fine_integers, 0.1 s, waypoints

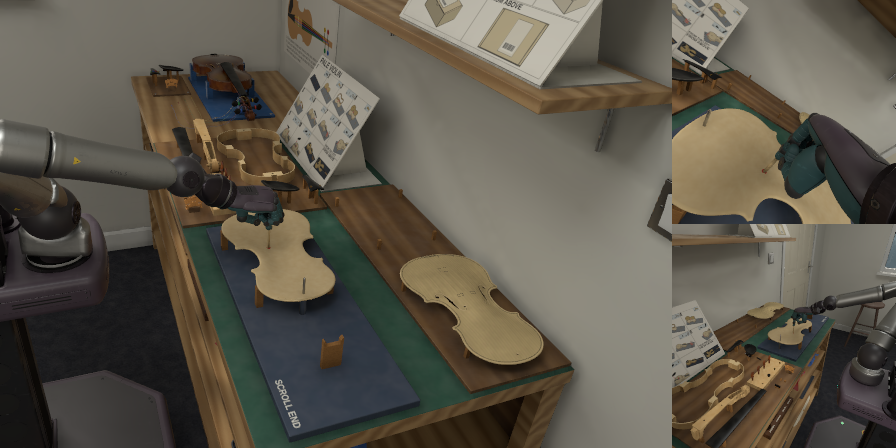R 484 -140 114, 33 9 -94, 94 0 33, 0, tips 21 44 81, 18 48 125, 6 44 74, -10 41 67, -22 38 60. Base. Camera 164 -1165 775, 36 78 -52, 92 -38 8
48353,-14047,11395,20608,20828,4460,0,2136,4427,8060,1757,4770,12454,629,4356,7429,-994,4056,6658,-2190,3849,5996,0,0,0

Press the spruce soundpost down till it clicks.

48183,-14055,10102,20671,20919,4338,0,2132,4445,8066,1724,4753,12412,580,4397,7394,-993,4056,6648,-2185,3850,5986,0,-22,-1
